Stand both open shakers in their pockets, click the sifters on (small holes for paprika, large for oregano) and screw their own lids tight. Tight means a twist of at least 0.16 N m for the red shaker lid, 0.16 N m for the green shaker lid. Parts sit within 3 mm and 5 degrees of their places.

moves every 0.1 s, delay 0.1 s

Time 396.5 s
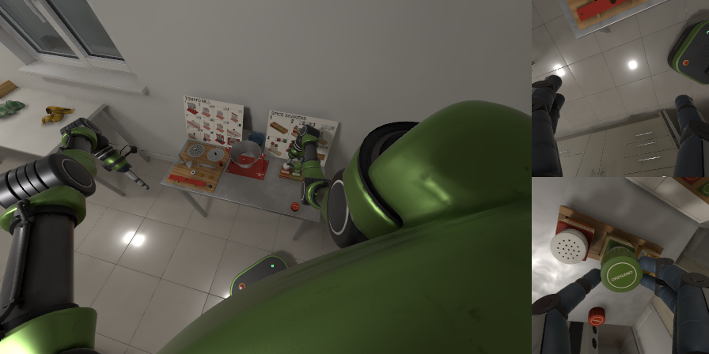C560 R545718398519598500595482525041t500471645i512529647m488529647e545645317 L358667345498600503578503437126t500575645i512426647m488426647e393579288

R504500498500500503500
R504500499501500506500
R503501499501500507500
R502502499501500508500
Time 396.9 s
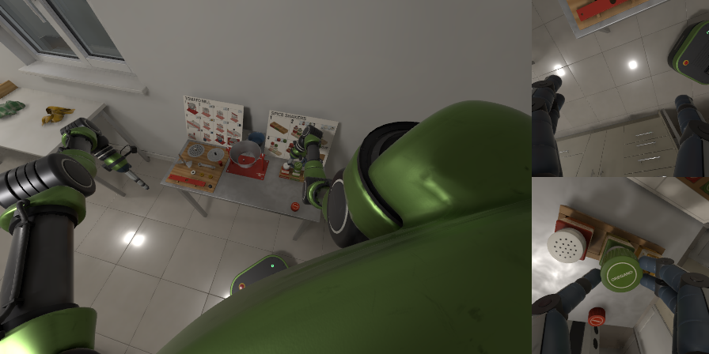C560 R546719398514599500596486525041t500471645i512529647m488529647e546645317 L358667345498600503578504437126t500575645i512426647m488426647e393579288

R502503498500500507500
R501504498500500505500
R500505498
R500506498
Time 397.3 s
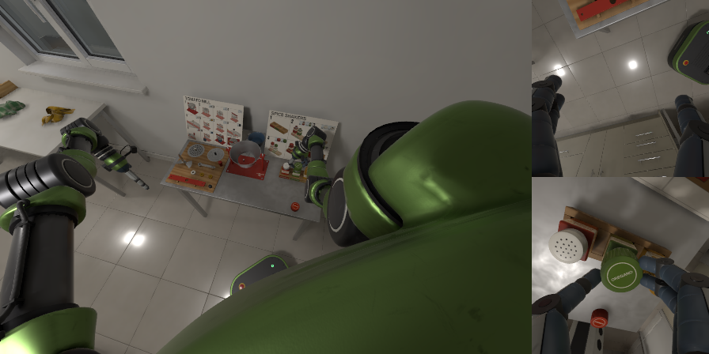C560 R546720398506600500597494525041t500471645i512529647m488529647e548644318 L358667345497600503578504437126t500575645i512426647m488426647e392579288

R500506498
R500505499
R500504499
R500502499
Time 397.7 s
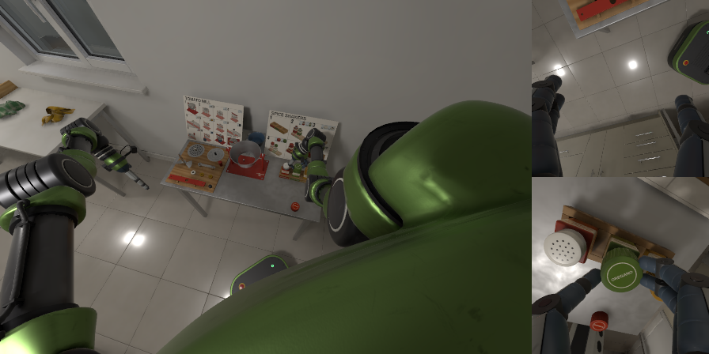C560 R547723397506600500597494525041t500471645i512529647m488529647e548644318 L358667345498600503578504437126t500575645i512426647m488426647e393579288

hold
hold
hold
R500501499500519500500
R500500500500538500500
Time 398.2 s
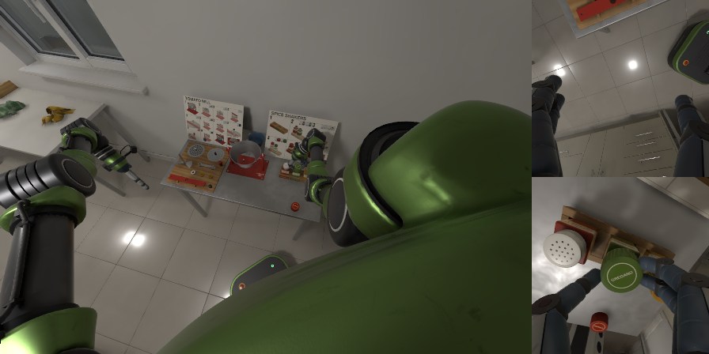C560 R547723398506600501597494525041t500471645i512529647m488529647e548643319 L358667345498600503578504437126t500575645i512426647m488426647e393579288

R500500500500551500500
R500500500500554500500
R500500500500555500500
R501500500501555500500
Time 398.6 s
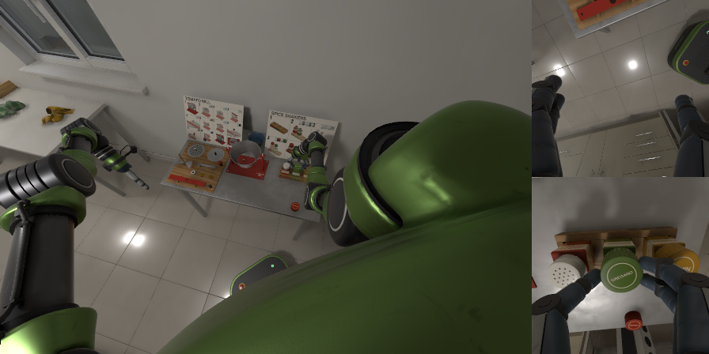C560 R547723398506600496593493464041t500471645i512529647m488529647e547649309 L358667345498600503578504437126t500575645i512426647m488426647e392579288

R501500500501555500500
R501500500501555500500
R501500500501555500500
R501500500501552500500
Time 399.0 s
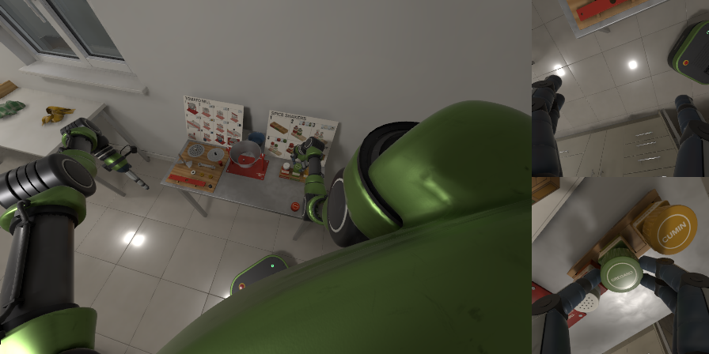C560 R547723398503600493557493418041t500471645i512529647m488529647e545651303 L358667345498600503578504437126t500575645i512426647m488426647e393579288

R501500500502536500500
hold
R500500500
hold
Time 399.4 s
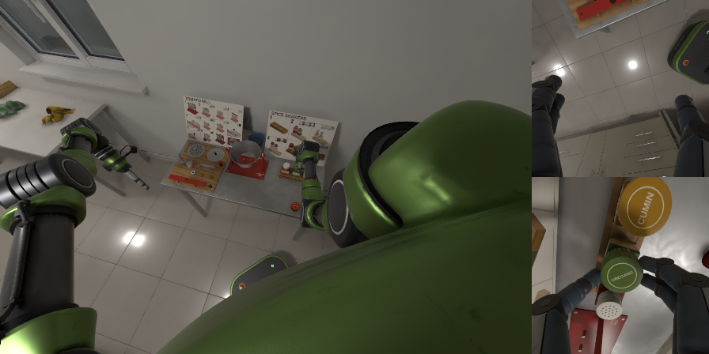C560 R547723399499600494512494401041t500471645i512529647m488529647e543653299 L358667345498600503578504437126t500575645i512426647m488426647e393579288

hold
R500497499500500499500t500509498i500492498m500491498
R500496497501499499500t500503499i500497499m500497499
R500495497501491499500t500499500i500501500m500501500
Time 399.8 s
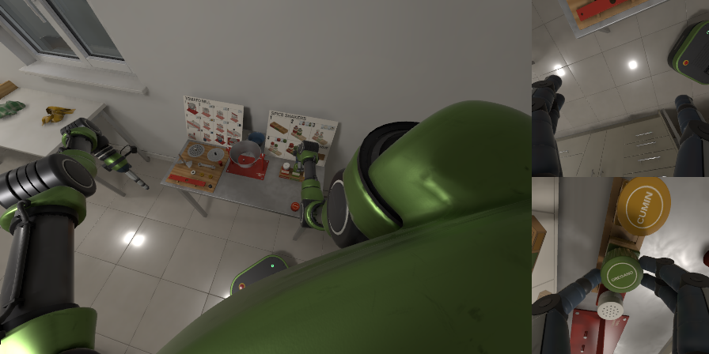C560 R547723399500600494512494401041t500471645i512529647m488529647e543653299 L358667345498600503578504437126t500575645i512426647m488426647e393580288

R500496498501479500500t500498500i500502500m500502500
R500497498500462500500t500497500i500503500m500503500
R500498498500448500500t500496500i500504500m500504500
R500499499501439500500t500496500
